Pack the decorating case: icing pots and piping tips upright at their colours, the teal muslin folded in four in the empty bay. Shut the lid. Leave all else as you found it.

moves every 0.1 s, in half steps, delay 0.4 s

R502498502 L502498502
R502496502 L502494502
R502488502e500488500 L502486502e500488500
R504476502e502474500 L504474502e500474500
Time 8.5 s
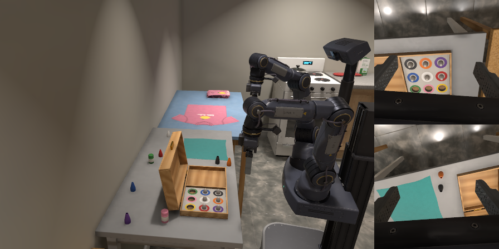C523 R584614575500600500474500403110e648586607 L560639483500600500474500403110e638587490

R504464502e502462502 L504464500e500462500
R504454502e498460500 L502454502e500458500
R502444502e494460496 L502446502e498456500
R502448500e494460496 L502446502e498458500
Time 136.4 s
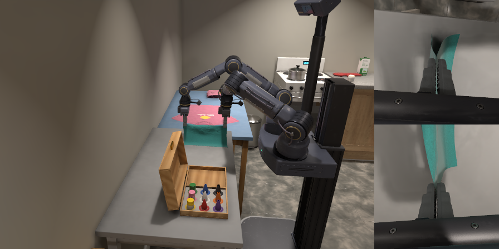C523 R500666654500600499490500401002e568570640 L561666647500600499490499401002e562580574

R494550422e479526453 L494550424502502500500
R496548424500502500500e481528452 L496550424
R494546424 L494546424
R494544422 L494544422
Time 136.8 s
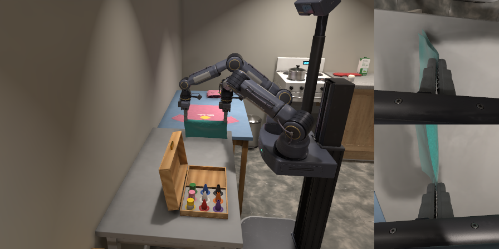C523 R500663656501600499489499401002e569569641 L561663648500600499490499401002e562579574

R494544424 L494544422e481502450
R494544422 L494546422e481506450
R494542424 L494544424e483506454
R496544422 L494542422e487504454
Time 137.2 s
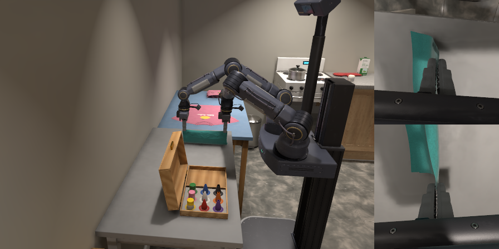C523 R498673640501600500489500401002e565574632 L560673633500600500489500401002e557578563

R494542422 L494542422e487506454
R494536426 L494536428
R494530430 L494530430
R496524434 L496524434498500500500
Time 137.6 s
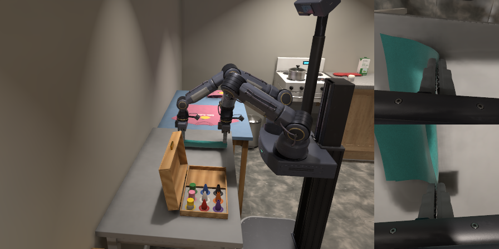C523 R496683624501600500489500401002e562581623 L558683617500600500489500401002e554578553

R496518438 L496520438
R496514442 L496516442
R497512452 L497512450
R499506472 L499506472
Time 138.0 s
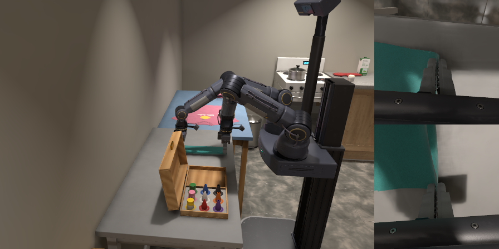C523 R494691608501600500489500401002e560589614 L556691601500600500489500401002e552578544

hold
hold
hold
L502498500
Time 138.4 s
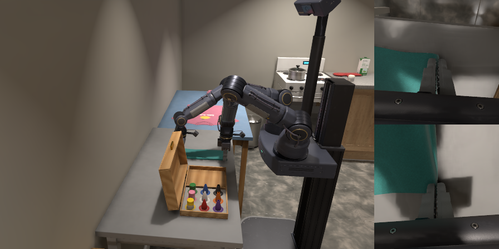C523 R493695596501600500489500401002e559596608 L555694589500600500489500401002e552577537

hold
R502500502
R502500504
hold
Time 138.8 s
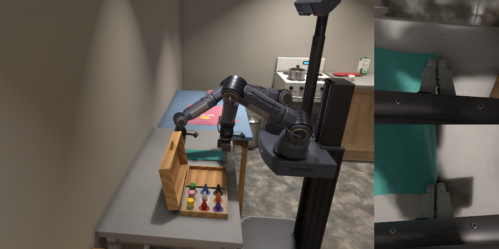C523 R493695595501600500489500401002e559596608 L554695588500600500489500401002e552577536

hold
hold
R502498500500500500518 L502500500500500500518
hold
hold
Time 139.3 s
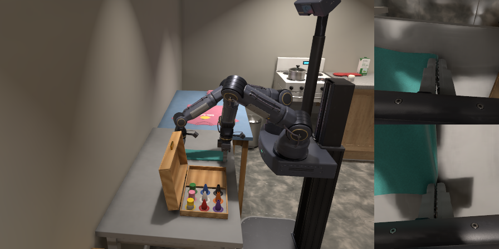C523 R493695595501600500489500401002e559596608 L554695588500600500489500401002e552577536

hold
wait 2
R504486502 L500486500e502498488
R504462504 L500462500e509484478
R506446514500490502540 L496446498500508500540e515476470
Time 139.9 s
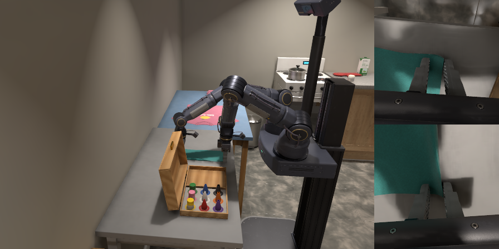C523 R493695595501600500489500401020e559597608 L554695588500600500489500401020e552577536

R513446532498472502540 L490446496500522500540e513478466
R519460550498458502540 L484456492500538500540e509490464
R522470563496450504540 L478462491500550500540e505496462
R526474567496444504540 L474466491500556500540e503502464
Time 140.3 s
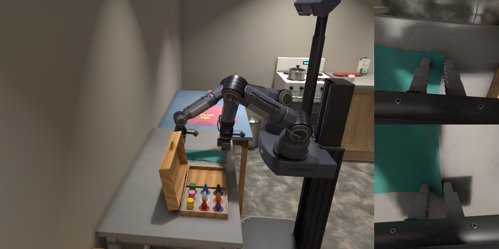C523 R493692595501600500489500401020e560594608 L554692588500600500489500401020e553576534

R528474569498442504539 L474470493500556500532e501506470
R528474567498442504500 L472476495500556500500e497510474
R528474567496442504500 L470478497500558500500e495514478
R532476561496444502500 L466482499500558500500e492518484
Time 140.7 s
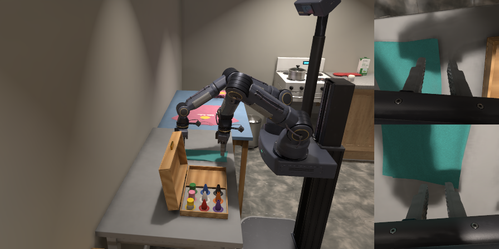C523 R496683605499600498516498401031e563582616 L551682586500600500465500407038e555572526

R537478553498442504500 L460484501500558500500e490520488
R545480537498444504500 L456486505500556500500e488522494
R555482527498442504500 L454488505500556500500e486528496
R562484510496442504500 L452490509500558502500e484530500
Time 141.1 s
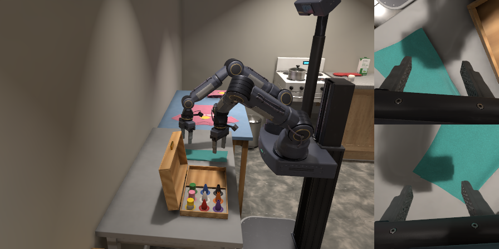C523 R502678619497600495555497417070e566572630 L544676585500600500430500429070e555574521

R570486498496442504500 L454492509500558502500e484528504
R570488490498448502500 L456494509500556502500e484528506
R562490488498454502500 L460494507500552500500
R544494491498466502500 L470496505500538500500
